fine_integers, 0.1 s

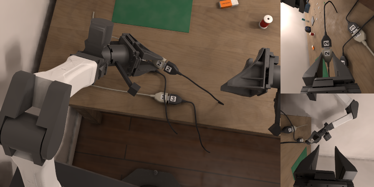R 459 -40 190, -14 99 3, -4 -4 100, 48. L 506 148 93, 48 -71 -51, -63 13 -77, 30. Camera 214 112 856, 24 7 -97, 29 -96 0
45943,-3982,18989,1949,-21296,-22094,4792,50553,14787,9337,-13501,23163,-15178,2996

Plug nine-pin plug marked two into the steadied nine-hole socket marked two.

45946,-4025,19048,1949,-21296,-22094,4787,51854,15107,8260,-15077,23460,-14452,1995
